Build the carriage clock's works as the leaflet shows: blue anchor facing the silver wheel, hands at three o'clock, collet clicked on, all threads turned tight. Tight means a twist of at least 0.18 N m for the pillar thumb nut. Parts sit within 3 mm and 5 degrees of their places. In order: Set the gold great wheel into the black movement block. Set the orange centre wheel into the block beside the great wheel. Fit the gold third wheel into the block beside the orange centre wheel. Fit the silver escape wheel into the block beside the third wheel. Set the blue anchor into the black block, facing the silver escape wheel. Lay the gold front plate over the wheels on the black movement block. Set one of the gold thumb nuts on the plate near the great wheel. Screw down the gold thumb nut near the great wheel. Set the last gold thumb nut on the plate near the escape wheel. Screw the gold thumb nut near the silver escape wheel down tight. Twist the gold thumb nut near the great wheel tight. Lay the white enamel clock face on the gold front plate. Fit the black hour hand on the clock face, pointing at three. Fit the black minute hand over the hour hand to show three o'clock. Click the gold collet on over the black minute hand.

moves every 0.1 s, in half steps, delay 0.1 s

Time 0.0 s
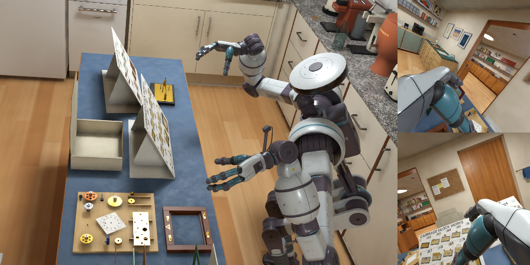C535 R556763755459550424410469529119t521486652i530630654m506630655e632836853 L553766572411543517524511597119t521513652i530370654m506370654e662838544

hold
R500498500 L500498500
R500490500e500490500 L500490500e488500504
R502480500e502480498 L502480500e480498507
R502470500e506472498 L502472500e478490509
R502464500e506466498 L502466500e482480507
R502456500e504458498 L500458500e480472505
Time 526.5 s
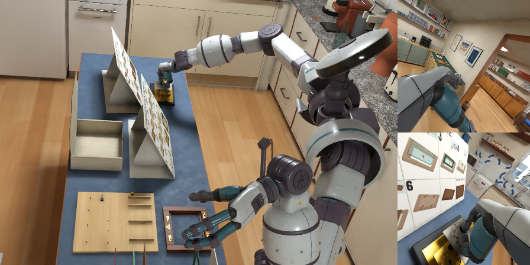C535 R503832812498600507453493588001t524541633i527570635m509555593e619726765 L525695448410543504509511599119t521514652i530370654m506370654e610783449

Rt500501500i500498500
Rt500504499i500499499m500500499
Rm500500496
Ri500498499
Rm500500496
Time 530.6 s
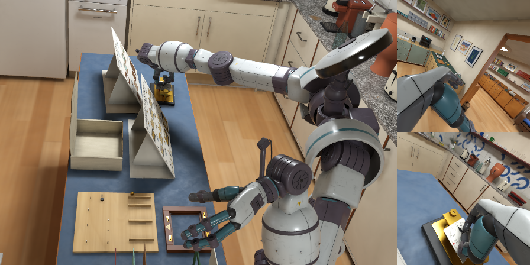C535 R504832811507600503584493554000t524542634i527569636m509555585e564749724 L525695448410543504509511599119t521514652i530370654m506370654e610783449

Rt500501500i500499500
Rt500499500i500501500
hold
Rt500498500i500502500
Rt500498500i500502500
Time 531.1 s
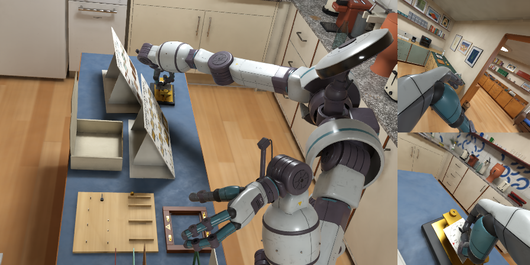C535 R504832811507600503584492554000t524542634i527569635m509555585e564749724 L525695448410543504509511599119t521514652i530370654m506370654e610783449

Rt500495500i499506500
Rt500497500i499507500m500500504
Rt500499500m500500506
Rt500502500i500502500m500500506
R499490503m500500504e508486516
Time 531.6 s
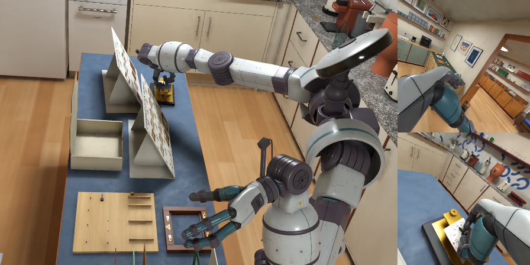C535 R504832811507600503584492554008t524538634i526577635m509555588e564749724 L525695448410543504509511599119t521514652i530370654m506370654e610783449

R499470503e526458545
R503450498e547434570
R512442485m500500501e562424579
R518444476
R520448473
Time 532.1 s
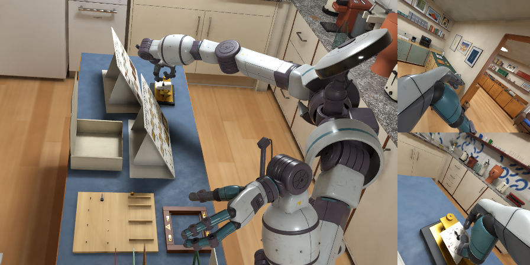C535 R504823810507600504584492554006t524539634i527577635m509554592e572737737 L525695448410543504510511599119t521514652i530370654m506370654e610783449

R518456472
R511474481
R503490493
hold
hold
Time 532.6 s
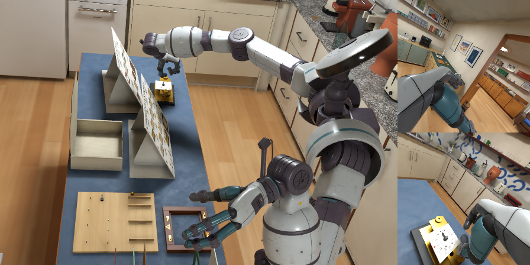C535 R508814804507600504583492555006t524540634i527577635m509554593e583728747 L525695448410543504509511599119t521514652i530370654m506370654e610783449

hold
B501497499
B502491497
B504483495
B505475493
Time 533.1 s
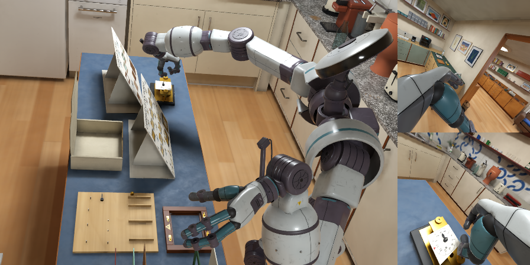C535 R509813807507600504584492554006t524540634i527577635m509554593e583728750 L524696450410543505510511599119t521514652i530370654m506370654e608783453

B506470492
B507467491
B507467490
B506468491
B505472492
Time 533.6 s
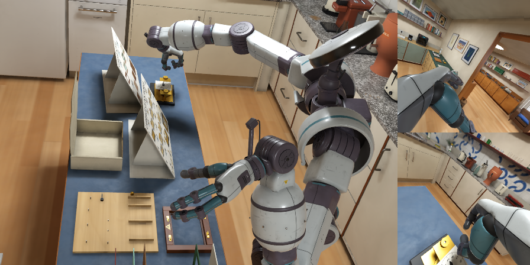C535 R513815827507600503585492552006t524540634i527577635m509554593e585728765 L518695470410543507513511599119t521514652i530370654m506370654e603783467

B505478494
B504485495
B502493498
hold
hold
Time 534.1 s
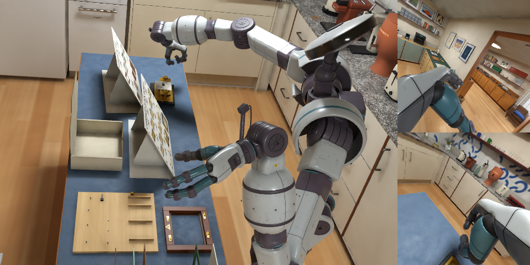C535 R516815840507600502586492550006t524540634i527577635m509554593e588728777 L514695484410543508515511598119t521514652i530370654m506370654e599783479

hold
hold
hold
hold
R500500500
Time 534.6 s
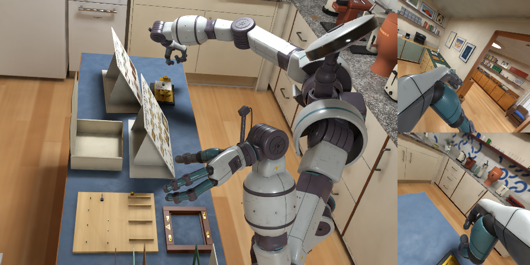C535 R516814839507600503586492550006t524540634i527577635m509554593e587728777 L514695482410543509515511598119t521514652i530370654m506370654e599783479

hold
hold
hold
R499474498
R496448488501496502500
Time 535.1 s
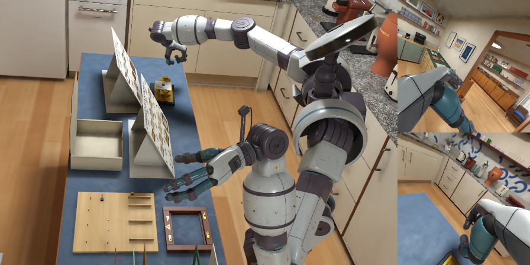C535 R516814839507600503586492550006t524540634i527577635m509554593e587728777 L514695482410543509515511598119t521514652i530370654m506370654e599783479

R489440454504488505500
R482452417505480506500
R476460399506474508500e549464527
R474464395507472510500e540466521
R473468394507472510500e531474515
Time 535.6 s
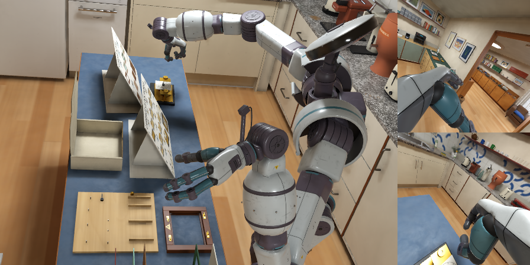C535 R513801825502600508579494560006t524540634i527577635m509554593e598720783 L514695482410543509515511598119t521514652i530370654m506370654e599783479

R473468394504474509500e521480509
R476468394504474509500e514484505
R476464394506472508500e507484503
R476466394506472508500e499486498
R473468394506472508500e495486496
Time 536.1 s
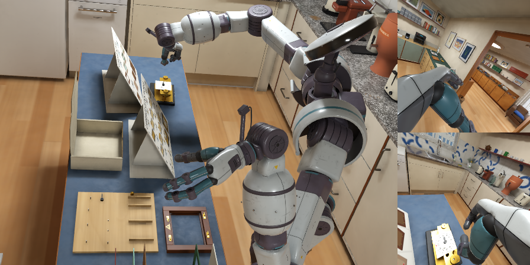C535 R506792798490599513563495578006t524540634i527577635m509554593e603714786 L514695482410543509515511598119t521514652i530370654m506370654e599783479

R471464395505474511500e491484494
R474468395504474509500e484486492
R475468397506472508500e480486490
R475464397507472510500e476484488
R475468397507472510500e471484484
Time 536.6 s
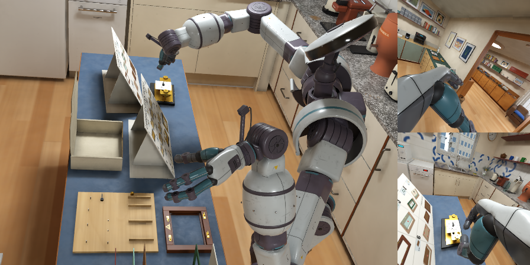C535 R499782768477596516539494592006t524540634i527577635m509554593e599709784 L514695482410543509515511598119t521514652i530370654m506370654e599783479

R474468395506472508500e470484482
R474464398505474511500e468482479
R475468397506474508500e464484477
R475470397506472508500e460486475
R474470395506472508500e457482472
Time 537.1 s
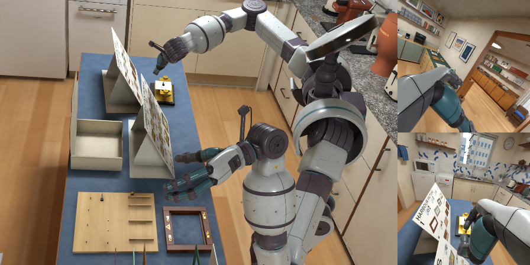C535 R493775744467593515519491598006t524540634i527577635m509554593e592706779 L514696482410543509515511598119t521514652i530370654m506370654e599783479

R474476395506472505500e454482467
R471480395506472501500e450482462
R470486393503472498500e447484457
R470496393504472495500e443488452
R470498393504470492500e443488448
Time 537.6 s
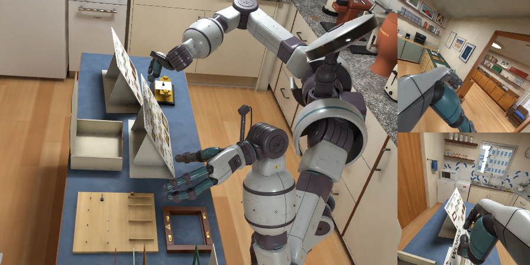C535 R486769716461591510494486599006t524540634i527577635m509554593e579701769 L514695482410543508515511598119t521514652i530370654m506370654e599783479

R470502393505470489500e443488445
R470504393505472489500e442488440
R469504392505472489500e444490439
R469502392505470489500e447490437
R469504392505470489500e449492436
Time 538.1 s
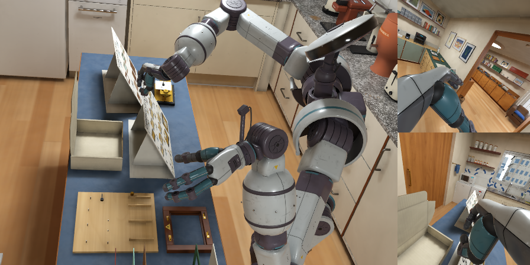C535 R478769688467594506468483593006t524540634i527577635m509554593e564698754 L514695482410543508515511598119t521514652i530370654m506370654e599783479

R470502393503472490500e452492433
R470504393503472490500e455494431
R470502393505472489500e457494430
R469504392505470489500e459496426
R469506392505470489500e462500426
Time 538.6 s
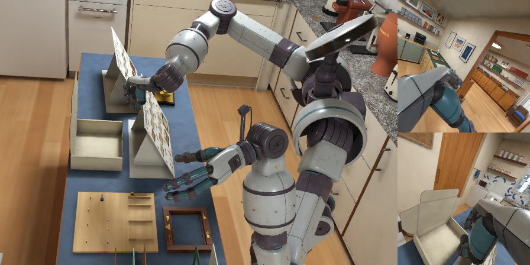C535 R471770660476597503444484581006t524540634i527577635m509554593e551696735 L514695482410543508514511598119t521514652i530370654m506370654e599783479

R469500392503472490500e466498426
R469504392503472490500e467502423
R469506392503472490500e468506422
R469508392503472490500e470508421
R470516396503472490500e473512421
